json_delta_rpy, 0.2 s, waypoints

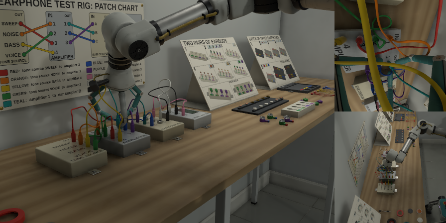R 768 -107 38, 32 -21 -92, 78 -49 39, 34, tips 0 -29 172, 18 10 168, -18 10 167. Base. Camera 66 516 318, 62 -75 -25, -77 -64 0

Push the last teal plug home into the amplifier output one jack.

{"arm": {"position": {"x": -0.6, "y": 0.8, "z": 1.2}, "rotation": {"roll": 0.2, "pitch": 0.4, "yaw": -0.1}, "grip": 0.18, "thumb": {"thumb_x": 0.0, "thumb_y": 5.0, "thumb_z": -3.0}, "index": {"index_x": 0.0, "index_y": -0.1, "index_z": 0.1}, "middle": {"middle_x": -0.1, "middle_y": 0.0, "middle_z": -0.1}}, "base": {"forward": -0.1, "left": 0.0, "turn_left": 0.0}}
